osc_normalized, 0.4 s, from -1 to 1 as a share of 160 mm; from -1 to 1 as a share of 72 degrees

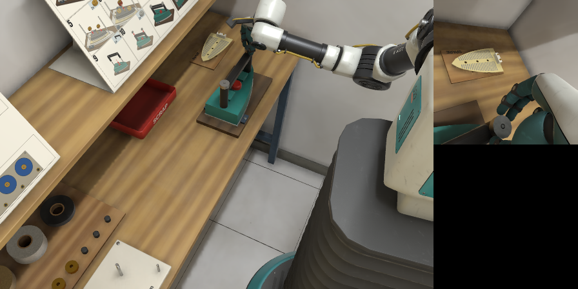R 443 -521 170, -1 0 -100, 51 -86 0, 28, tips 15 25 125, 23 68 125, 6 67 125, -9 40 66, -21 39 60. Base. Camera 242 524 1035, 17 -59 -79, -96 -29 1

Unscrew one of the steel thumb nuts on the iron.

[0.005, -0.002, 0.002, 0.001, 0.001, 0.209, 0.82, 0.003, 0.076, -0.018, -0.003, -0.030, -0.003, 0.000, -0.027, -0.009, 0.000, 0.000, 0.000, -0.001, 0.000, -0.006, 0.000, 0.000, 0.000]
